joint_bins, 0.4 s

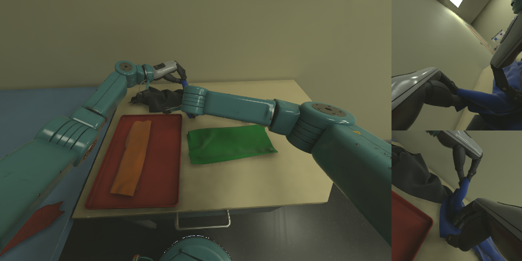R joints 86 9 -85 86 26 -83 84, 627 7 819, 17 0 -98, 98 -9 17, 23, tips 15 28 123, 21 66 125, 4 67 125. L joints 75 12 -36 42 104 -50 -68, 740 53 889, 29 -57 -77, -42 65 -64, 0, tips 14 -43 125, 22 -49 125, 5 -50 127. Torso joints 192. Base. Head 0 52. Camera 195 0 1238, 62 0 -78, 0 -100 0

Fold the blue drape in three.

128 128 129 128 132 125 127 113 128 125 128 128 130 128 128 130 128 126 129 128 132 127 129 130 0 128 128 128 128 128 128 128 128 128 128 128 128 128 128 128
